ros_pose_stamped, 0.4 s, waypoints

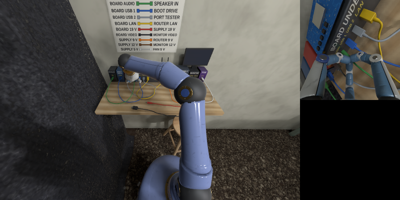R 644 262 42, 61 -1 -79, -79 1 -61, 0, tips 0 -7 131, 8 3 134, -8 3 134. Base. Head 0 44. Camera 21 151 439, 72 0 -69, 0 -100 0
pose: {position: {x: 0.6438, y: 0.2616, z: 0.0419}, orientation: {x: -0.665, y: 0.672, z: -0.233, w: 0.226}}
gripper: {position: 0.0003}
thumb: {thumb_x: 0.0000, thumb_y: -0.0074, thumb_z: 0.1307}
index: {index_x: 0.0078, index_y: 0.0026, index_z: 0.1341}
middle: {middle_x: -0.0083, middle_y: 0.0028, middle_z: 0.1339}
base: {forward: 0.0000, left: 0.0000, turn_left: 0.000}
head: {pan: -0.001, tilt: 0.767}

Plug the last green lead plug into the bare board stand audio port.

pose: {position: {x: 0.6553, y: 0.2599, z: 0.0400}, orientation: {x: -0.664, y: 0.671, z: -0.236, w: 0.229}}
gripper: {position: 0.0000}
thumb: {thumb_x: 0.0000, thumb_y: -0.0003, thumb_z: 0.1254}
index: {index_x: -0.0100, index_y: -0.0060, index_z: 0.1197}
middle: {middle_x: 0.0097, middle_y: -0.0058, middle_z: 0.1190}
base: {forward: 0.0002, left: 0.0000, turn_left: 0.000}
